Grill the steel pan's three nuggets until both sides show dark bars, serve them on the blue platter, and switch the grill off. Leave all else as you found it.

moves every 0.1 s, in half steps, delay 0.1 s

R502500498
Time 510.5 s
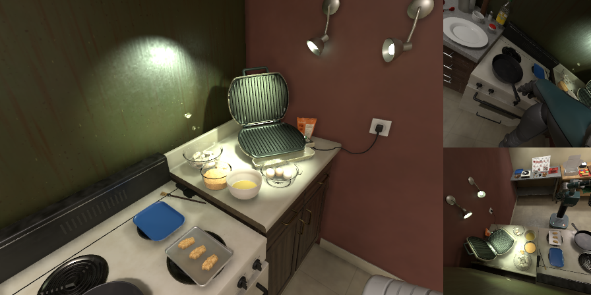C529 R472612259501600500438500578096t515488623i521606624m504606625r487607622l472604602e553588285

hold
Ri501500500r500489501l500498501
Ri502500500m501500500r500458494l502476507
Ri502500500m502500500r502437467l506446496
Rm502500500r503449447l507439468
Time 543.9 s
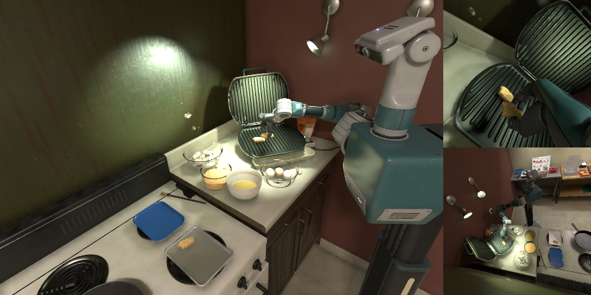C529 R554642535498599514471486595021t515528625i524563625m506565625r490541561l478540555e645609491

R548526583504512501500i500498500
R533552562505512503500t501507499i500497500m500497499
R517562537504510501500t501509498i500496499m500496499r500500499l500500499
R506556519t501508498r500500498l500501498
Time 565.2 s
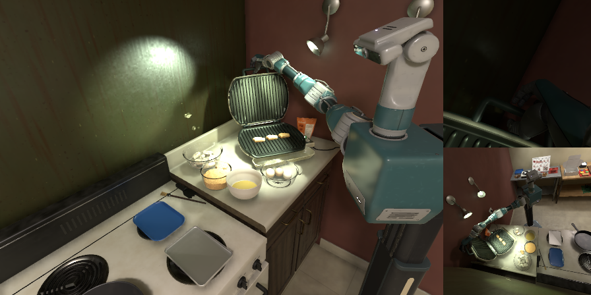C529 R543577620467574559492436576032t515524625i524570626m506571625r490540566l478539560e603587506

hold
hold
Rl501500500
hold
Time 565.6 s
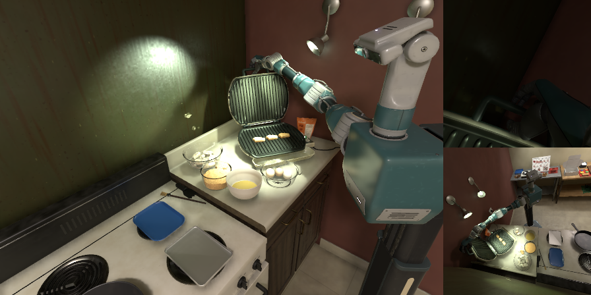C529 R544577620468574559492436576033t515523624i524571626m506571625r490540566l478539560e603587506

hold
R501498494
hold
hold
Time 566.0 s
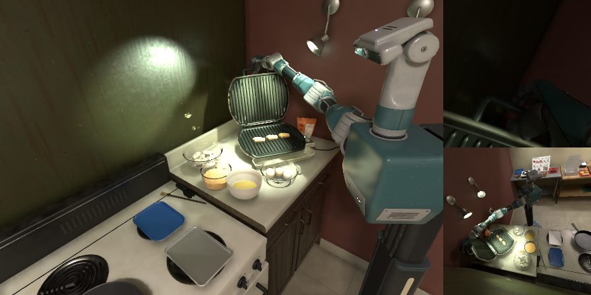C529 R543577620468574559492436576033t515523624i524571626m506571625r490540566l479539560e603587506

hold
Rt500502500i500496500m500498500
Rt500505500i500494500m500496500
Ri500494500m500496500
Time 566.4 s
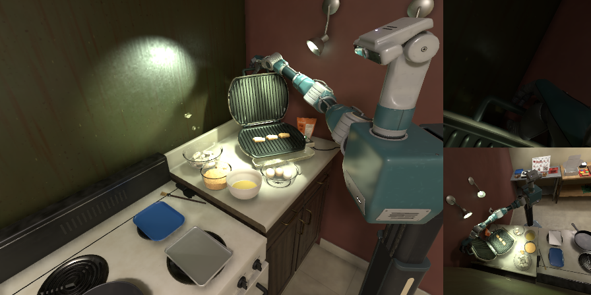C529 R543577620468574559492436576028t515525624i524568626m506569625r490540566l479539560e603587506

Rt500504500i500494500m500496500
Rt500504500i500494500m500496500
Rt500504500i500494500m500496500
Rt500504500i500494500m500496500
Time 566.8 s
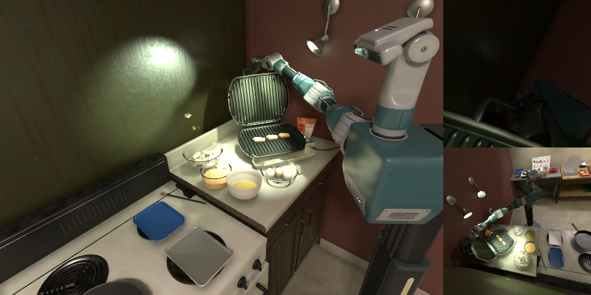C529 R543577620468574559492436576018t515530624i524561626m506564625r490540566l479539560e603587506

Rt500504500i500494499m500496500
Rt500504500i500494499m500496500
Rt500504500i500499499m500495500
Rt500504500m500495500
